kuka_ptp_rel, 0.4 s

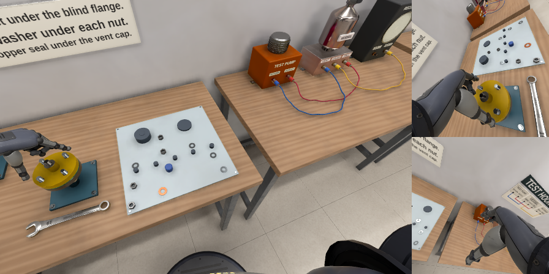R joints 132 59 -86 101 -86 98 -138, 479 -292 509, 0 0 -100, 100 0 0, 96, tips 15 -12 123, 21 106 124, 4 106 125, -13 107 122, -28 104 102. L joints 77 86 -87 106 110 -48 -40, 464 375 143, 2 -2 -100, -66 75 -3, 71, tips 16 11 123, 16 -105 124, 5 -44 80, -10 -40 66, -21 -39 59. Torso joints 745. Camera 124 -13 603, 60 -10 -79, -17 -99 0

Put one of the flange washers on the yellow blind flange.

R: PTP_REL {A1 -0.02, A2 0.06, A3 -0.01, A4 -0.02, A5 -0.01, A6 -0.03, A7 -0.07}
L: PTP_REL {A1 0.51, A2 -0.67, A3 0.59, A4 1.04, A5 -1.48, A6 -0.44, A7 2.66}
L: GRIP(55.1)
L: SET_thumb({thumb_x -1.0, thumb_y -14.5, thumb_z 0.0})
L: SET_index({index_x -0.9, index_y 10.6, index_z 1.0})
L: SET_middle({middle_x 0.9, middle_y -0.3, middle_z -3.3})
